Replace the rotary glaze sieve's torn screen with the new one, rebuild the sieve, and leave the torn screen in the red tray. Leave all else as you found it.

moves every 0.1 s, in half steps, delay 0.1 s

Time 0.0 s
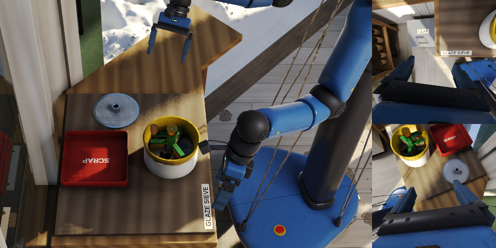C550 R510829589480580443403490520094e598799638 L545825465476596484516521597094e617798523

hold
R500498500 L500498500
Re497508499 Le497508497
Re496518499 L500498500e494516495
R500498500e493524498 Le492524494
Re491528499 Le491526492
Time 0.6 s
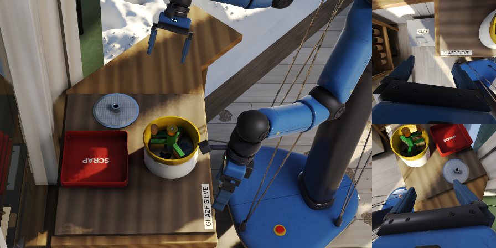C550 R510829589480580443403489520094e598801638 L545825465476596484516521597094e617799522

Re489534497 Le489530491
Re489536497 Le486534490
Re487538498 Le486534488
Re487536498 Le486532488
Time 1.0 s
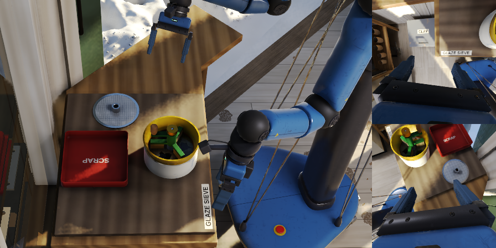C550 R510828589480580443403489520094e596808638 L545825465476596483516521597094e614806520

R500500500e487532498 Le486528490
Re489528497 L500500500e488524489
Re491522499 Le491520492
R500500500
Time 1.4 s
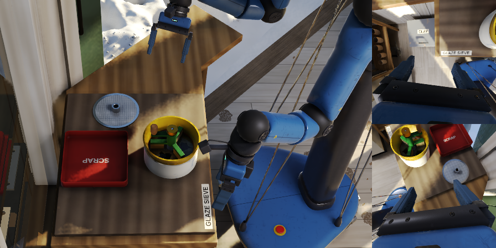C550 R510828589479580443403489520094e593815637 L545825465476596483516521597094e611813518

Re497506499 L500500500e497506497
hold
hold
hold
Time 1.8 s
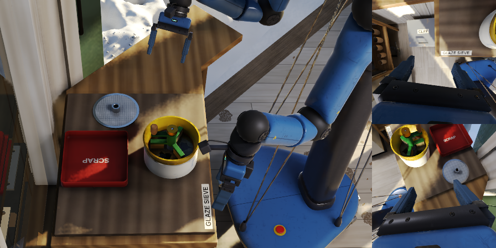C550 R510829589480580443403489520094e592817637 L545825465476596484516521597094e610814517

hold
R504502472507504496460
R506504439516508491460
R506506419522510489460
